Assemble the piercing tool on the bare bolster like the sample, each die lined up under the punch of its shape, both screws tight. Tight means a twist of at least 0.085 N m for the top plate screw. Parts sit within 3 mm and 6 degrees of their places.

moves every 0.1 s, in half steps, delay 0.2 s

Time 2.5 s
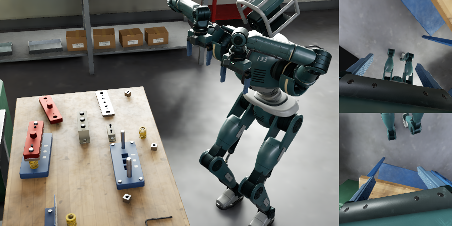C534 R540733697501600500567499425110e516692767 L570731635499600500434500575110e642691615

hold
R500496500 L500496500
R500486500e500486500 L500486500e500486500
R500472500e500470500 L500472500e500470500
R500460500e500458500 L500460500e500458500
R500450500e500456500 L500450500e500456502
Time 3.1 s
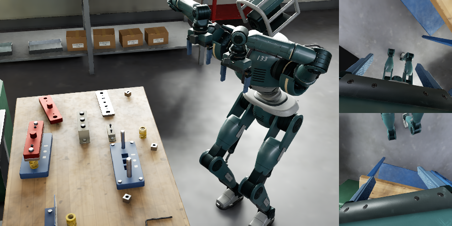C534 R540729697501600500567499425110e516689767 L570728635499600500434500575110e642688615

R500446500e502454498 L500446500e498456502
R502452500e502456498 L500452500e500456502
R500458500e500458500 L500458500e500458500
R500460500e500458500 L500460500e500458500
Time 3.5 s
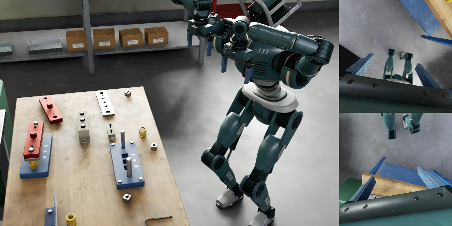C534 R540719697501600500567499425110e516679767 L570717635499600500434500575110e642678615

R500458500e500458500 L500458500e500458500
R500458500e500458500 L500460500e500458500
R500460500e498460500 L500460500e500458500
R500460500e498458500 L500460500e500458500
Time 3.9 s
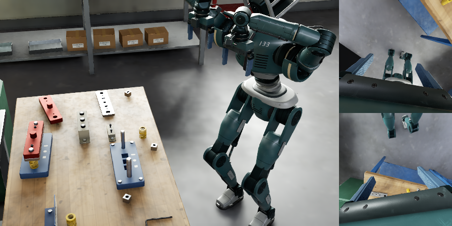C534 R540710697501600499567499425110e516670767 L570709635499600500434500575110e642670615

R500458500e500458500 L500458500e500458500
R500458500e500458500 L500458500e500460500
R500462500e500460500 L500462500e500460498
R500472500e498462502 L500472500e500462496
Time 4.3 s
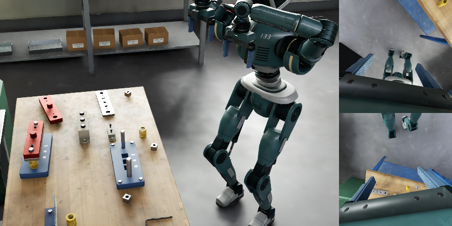C534 R540701697501600499567499425110e516662767 L570700635499600500434500575110e642661615

R498486500e498476502 L500486500e500476496
hold
R500500500
hold
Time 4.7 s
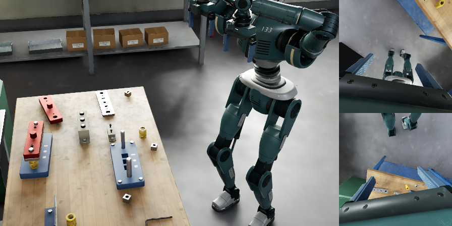C534 R540698697501600500567499425110e516656768 L570696635500600500434500575110e642656615

hold
hold
B503501498
R500500500 B509504495
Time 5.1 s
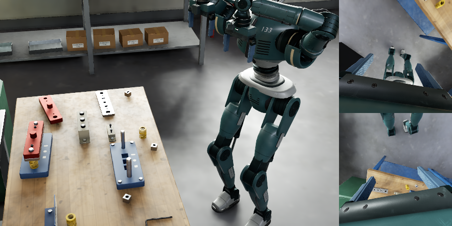C534 R540698697501600500567499425110e516656768 L570696635499600500434500575110e642656615

B519507490
B528510485
B537513479
B544516475
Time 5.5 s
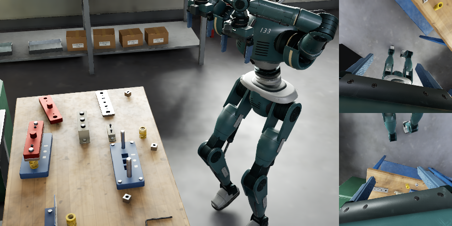C534 R536698693500600499565499424110e513656764 L565696630499600500436500577110e636656608

B551519472
B557521469
B561522466
B565522464
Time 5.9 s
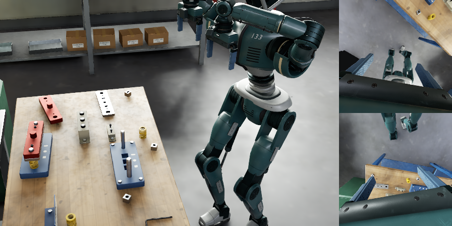C534 R523698681501600499558499419110e506656753 L546696616499600500442500581110e616656588

B567523462
B568523462
B567524462
B566523464
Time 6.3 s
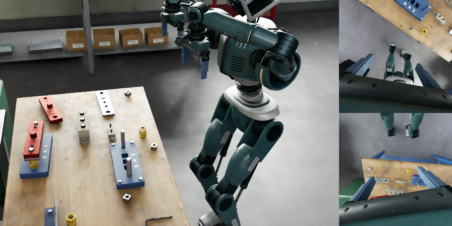C534 R503698666501600499549499413110e495656741 L520696599499600500451500587110e586656564

B563522465
B559520467
B553519470
B547517474
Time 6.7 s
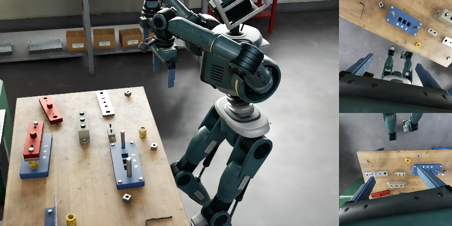C534 R483698654501600499540499408110e483656729 L493696586500600500461500592110e555656545

B539515478
B532512482
B523509487
B514505492
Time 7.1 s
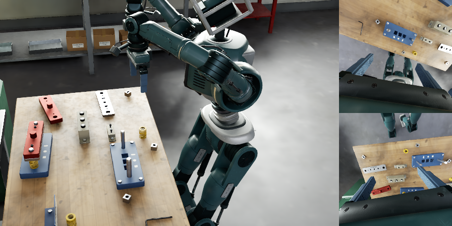C534 R470698648501600499534499406110e475656722 L475696579500600500467500594110e534656533

hold
hold
hold
hold
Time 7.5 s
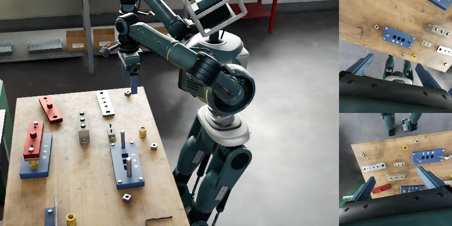C534 R467698647501600499532499405110e473656721 L471696578499600500468500595110e529656531

hold
L502514504500502500460
L507530513500506500460
L512554521500510500460
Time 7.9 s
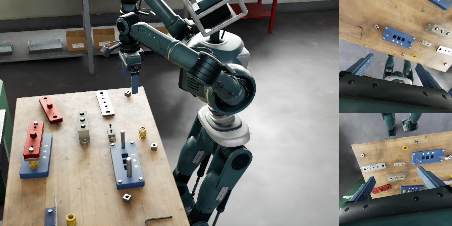C534 R467698647500600499532499405110e473656721 L471697578499600500469500595110e530656531

L518574527500512500460
L522588532500514500460e489518491
L522592534500516500460e484516497
L521594536500516500466e476518500
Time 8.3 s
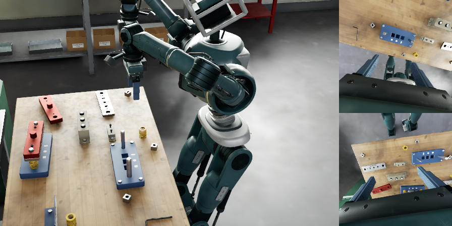C534 R467698647501600499532499405110e473656721 L475711584499600500477500597075e528660529

L521594536500516498500e470522502
L521592536500516498500e467522506
L521592536502516500500e463524509
L521592536502516500500e461524513
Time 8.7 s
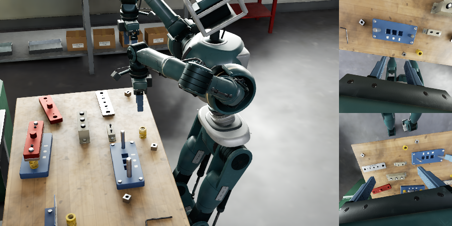C534 R467698647500600499532499405110e473656721 L479731591500600500488500599041e521664530

L522594534500516500500
L522594534500516500500
L521592536500516500500
L522592534500516500500e447534536
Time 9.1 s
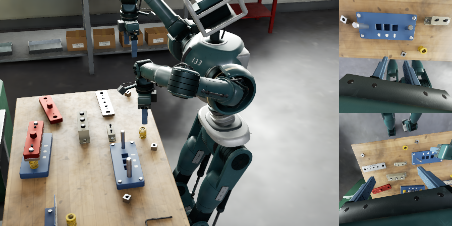C534 R467698647500600499532499405110e473656721 L483751599500600500500500600041e512670534

L522592534500516500500e447536540
L520590534500516500500e449540542
L518582531500514500500e453546541
L514562523502510500500e468536532
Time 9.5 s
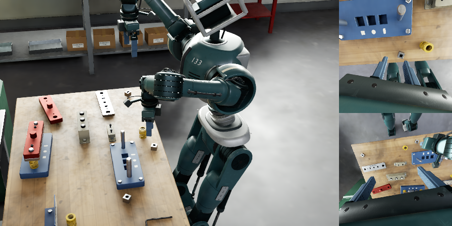C534 R467698647500600499532499405110e473656721 L488771606500600500512500599041e500678542

L509540515502506500500
L504520506
L502506502500502502500
hold
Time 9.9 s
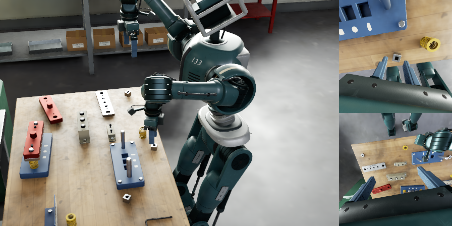C534 R467698647500600499532499405110e473656721 L490780610501600500517500599041e495683547

hold
L500506500
L502512500
L504522502
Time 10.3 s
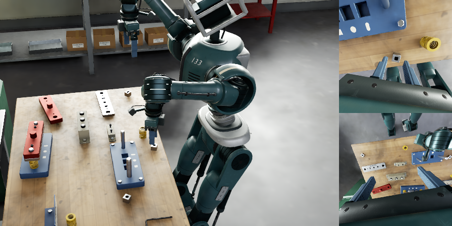C534 R467698647500600499532499405110e473656721 L490781610500600500518500598041e495683547

L504528502
L502530502
L500526502
L500518500
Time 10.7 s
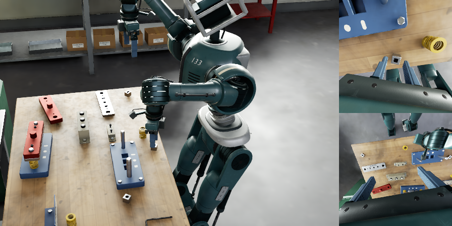C534 R467698647500600499532499405110e473656721 L491786610500600500518500598041e493687548

L500512500
hold
hold
hold
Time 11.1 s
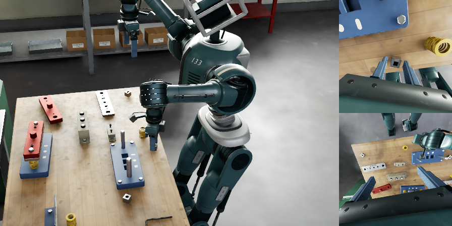C534 R467698647500600499532499405110e473656721 L491789610500600500518500598041e492689549

L500500500500500500460
hold
hold
hold
hold
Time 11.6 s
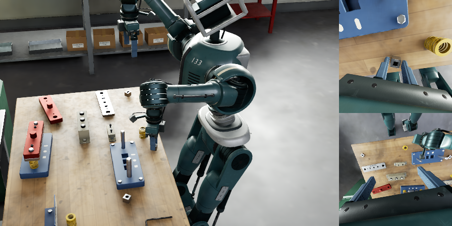C534 R467698647500600499532499405110e473656721 L491789610500600500518500598024e492689549

hold
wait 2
R499512510500504500460 L500492498
R498526522500510500460 L498480496
R495548538500516500460 L491466487500496500500
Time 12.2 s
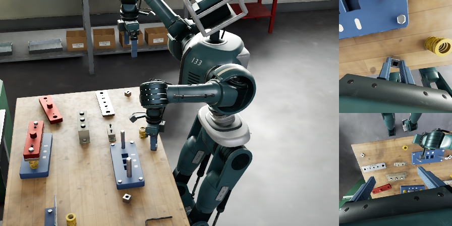C534 R467698647500600499531499405104e473657722 L491789610500600500518500598023e493689549

R492564552500522500460 L480456472500492498500
R491576562500526500460e511544563 L466458451500484498500
R493580564500528500463e515548565 L455468434500478500500
R493580564500528500500e517554563 L449478424500476500500
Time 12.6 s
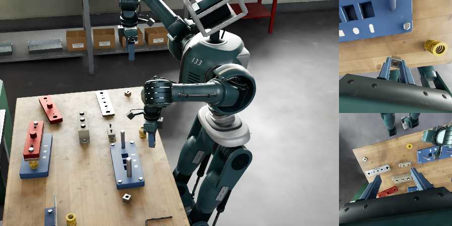C534 R465711657500600499517499401068e474664732 L487781604500600500512499599023e498684542

R493580566500528500500e520562562 L446482422500474500500
R493582566500530500500e524568560 L446484420498474500500
R493582566500530500500e528570556 L446486420498476500500
R493580566502528500500 L451496428500478500500
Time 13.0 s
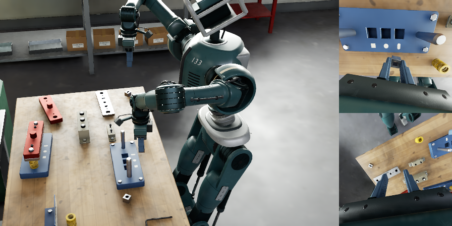C534 R464728671500600499495499400040e478677746 L476776588500600500493500600023e507682531

R491580566502528500500 L457508437500480500500e520530469
R491580564502528500500 L471518456498486500500e512536477
R491580564500528500500 L482520475500492502500e503524490
R493580566500528500500 L493512491500496502500e498506500
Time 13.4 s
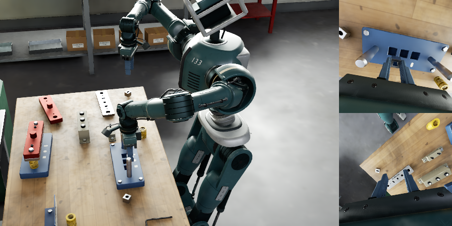C534 R462745685500600500475500403040e485693757 L467777574501600500479500598023e512687525

R493580566500530500500 L498504498e498500502
R491580566502530500500e562554525 Le500502502
R491580566502528500500e559538520
R493578564502526500500
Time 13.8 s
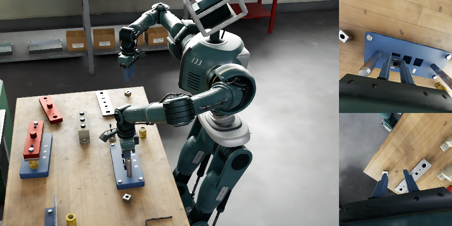C534 R460762698501600499455499411040e498708764 L466779573500600500478500597023e512688525

R492572558502526502500
R495554544502520502500
R496534530500512500500
R499516514500506500500
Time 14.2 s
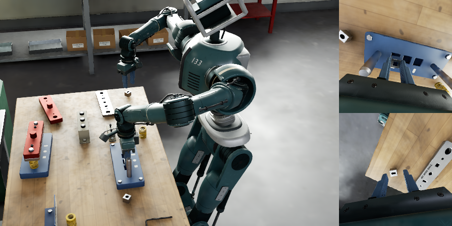C534 R458777710500600500440500420040e507712766 L466779573500600500478500597023e512688524

R500506504
hold
hold
R498506500 L500502500
R496514502 L498506498
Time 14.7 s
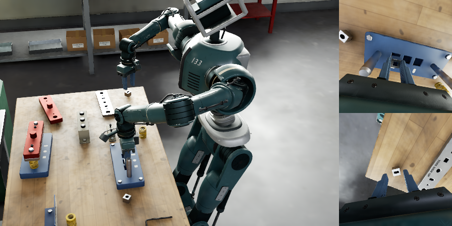C534 R458780712500600500437500422040e509712766 L466779573500600500478500597023e512688524

R494524506e488486499 L498512498500502500500
R492530505500498500500e484486497 L498514498
R494530504e484490497 L500516500
R496526502 L500518500
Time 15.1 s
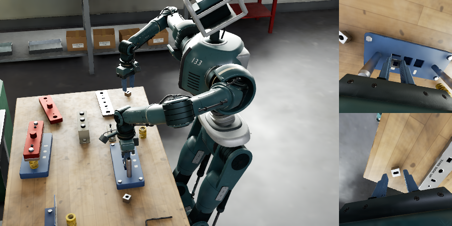C534 R456784713500600500438500422040e506710766 L466781573500600500479500598023e511689525

R500520500 L500516500
R500514500500500500460 L500514500
L500510500
L500506500
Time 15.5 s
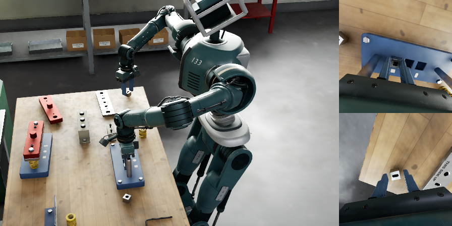C534 R456789713500600500438500421034e504709765 L466784573500600500479500598023e510691525

L500504500
hold
hold
L500504500500500500510
L500504500500500500509
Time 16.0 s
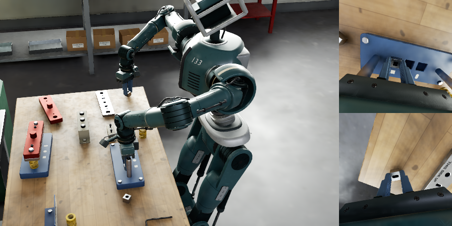C534 R456789713500600500438500421024e504709765 L466785573500600500479500598023e510691525

hold
hold
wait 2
L500490500
L500474500
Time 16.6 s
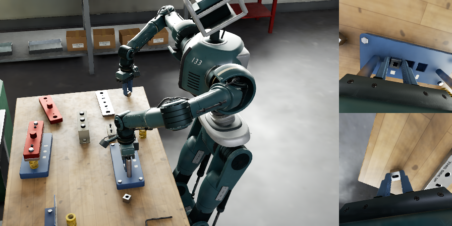C534 R456789713500600500438500421024e504709765 L466785573500600500479500598032e510691525

L500450500
R500498500 L500430500500500500516
R500490500 L498414500500498498500
R500478496 L496412496500494498500
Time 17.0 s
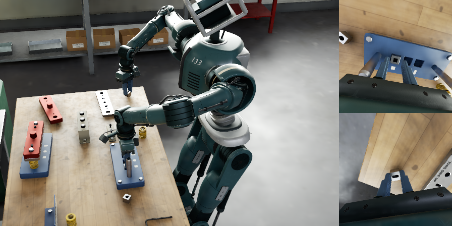C534 R456789713500600500438500421024e504709765 L466776573500600500479500598034e513687524

R501462482500502500500 L495430490500486498500e520464497
R501452464500506500500 L491456483500478498500
R501454434500510500500 L486480477500470498500
R503464410500514500500 L484496473500464498500
